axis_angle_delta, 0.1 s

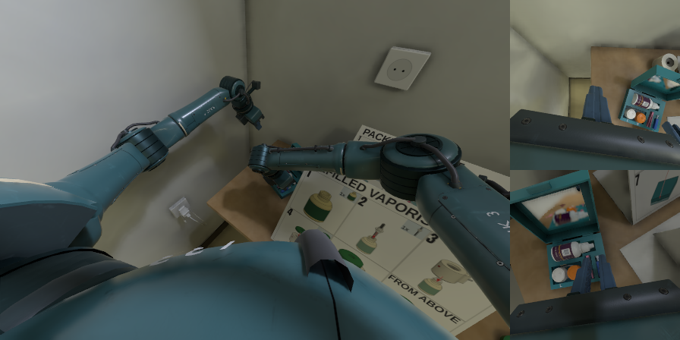R 507 22 79, 43 -38 -82, -67 -74 0, 14. L 675 184 166, 42 -27 -86, -56 -83 -1, 0. Base. Head 17 49. Camera 104 23 578, 63 19 -75, 29 -96 0

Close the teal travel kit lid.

right position: 1.2 1.0 4.6; rotation: 0.24 -0.57 -0.79 5.1; gripper: 5.2
left position: 0.0 0.0 0.0
base: 0.0 0.0 0.0
head: -0.1 0.0
